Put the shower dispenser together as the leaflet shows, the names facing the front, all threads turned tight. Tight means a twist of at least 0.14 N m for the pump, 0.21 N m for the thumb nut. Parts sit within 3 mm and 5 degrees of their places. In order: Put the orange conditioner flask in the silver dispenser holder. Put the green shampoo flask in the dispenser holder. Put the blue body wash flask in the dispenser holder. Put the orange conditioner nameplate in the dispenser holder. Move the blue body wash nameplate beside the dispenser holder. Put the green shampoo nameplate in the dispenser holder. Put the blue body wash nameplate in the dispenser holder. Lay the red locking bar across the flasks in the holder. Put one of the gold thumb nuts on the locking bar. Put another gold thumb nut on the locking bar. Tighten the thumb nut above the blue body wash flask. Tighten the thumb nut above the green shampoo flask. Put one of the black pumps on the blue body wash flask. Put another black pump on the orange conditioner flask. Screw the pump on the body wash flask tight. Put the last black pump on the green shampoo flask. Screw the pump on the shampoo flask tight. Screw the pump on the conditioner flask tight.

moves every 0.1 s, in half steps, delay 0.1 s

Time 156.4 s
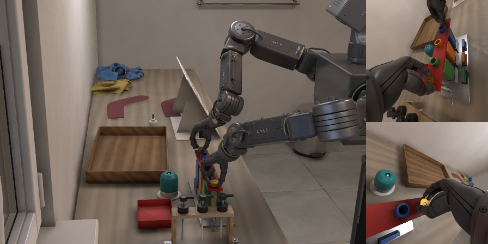C520 R518673655499600501422499562031t518519604i520563605m505563605r491533554l482533549e552588701 L527674593500600500575500434022t512478605i520443605m505443605r491466555l482467550e589600526

Rt496497500l500500501 Lt504468484i498517493m499516492l501500498
Rt499503500 Lt505469485m500515493r500500498l501500498
R502500502500486500500r500501501e504488500 L502498504498520500500t505468484i497519493m500517493r500500498l501499498e496508502
R504500502500468500500 L500496504498550500500r500500498e498534496
R504500504498448500500 L502496504500580500500t505467484r500500498l500500498
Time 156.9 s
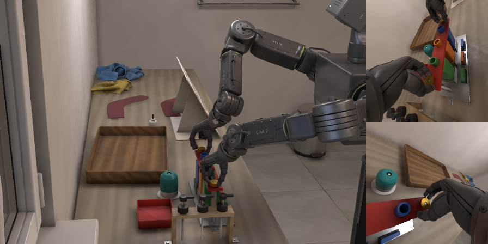C520 R518674654500600501420499559039t512513605i520564605m505565605r491534555l482533550e552587701 L526674593500600500572500431018t513476604i520444605m505445604r491466551l483466547e589600526

R504500504498426498500 L502496504500606500500
R504500502498410498500e516524590 L502496504502620500500t500467484m500515493r500499498l500500498
R506498502500400500500e520554620 L504496506502630500500
R506498504500396500500e526580630 L506494508504624500500t493469485i498522492m501512495r500499498e440538558
R504498506498396502500 L508494510504590500500e450520550
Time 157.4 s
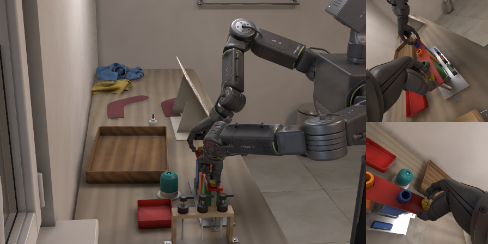C520 R518674654501600501400501509038t512514605i520564605m505565605r491534556l482533550e555588713 L525674593500600499508499400014t524472603i519442605m502450604r492465549l482466544e585611528

R504498508498398502500e536554594 L510494508502552500500t486472486i498524491m503508495r500499498l500499499
R506496506498408502500e532538570 Lt482473487i499523491m502505496
R506494504498424504500 Lt479475488i501522492m502503497
R506496504498452502500 Lt489477490i502517495m502504496
R504496502498476502500 Lt489478491i501516495
